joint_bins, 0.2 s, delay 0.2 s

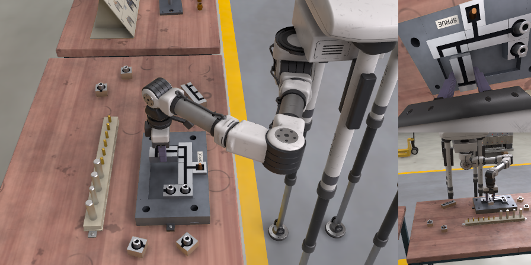R joints -78 95 87 122 -96 -90 -41, 632 121 928, 0 0 -100, 5 100 0, 41. Torso joints 633. Base. Camera 582 1038 1895, -4 -71 -70, -100 7 -1

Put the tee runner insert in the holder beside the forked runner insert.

128 127 130 129 130 129 128 71 128 128 128 128
